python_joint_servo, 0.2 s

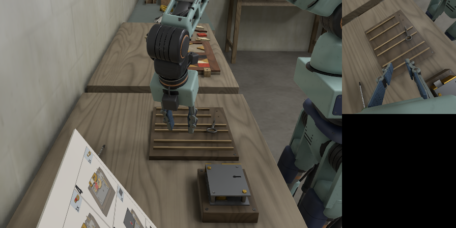R joints 1 60 52 88 -57 87 -7, 471 163 101, -12 -46 -88, -96 28 -2, 43. Torso joints 453. Base. Camera 497 928 520, 0 -89 -46, -100 -1 1
arm.servo_j([0.020, 1.043, 0.907, 1.542, -1.003, 1.518, -0.114])
arm.gripper.move(0.043)
torso.move(0.453)
base.move(0.000, 0.000, 0.000)

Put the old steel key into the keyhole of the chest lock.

arm.servo_j([-0.039, 1.076, 0.831, 1.565, -0.988, 1.681, -0.047])
